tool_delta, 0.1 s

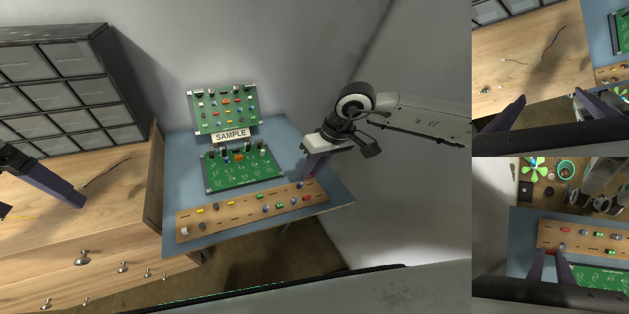R 240 425 297, 0 100 0, -97 0 -26, 25. L -383 293 131, 0 100 0, 99 0 14, 128. Base. Head -8 49. Camera 1330, 0 75 66, 100 0 0

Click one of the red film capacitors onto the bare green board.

R465536490500500500475 L501500500500500500500 B500500500
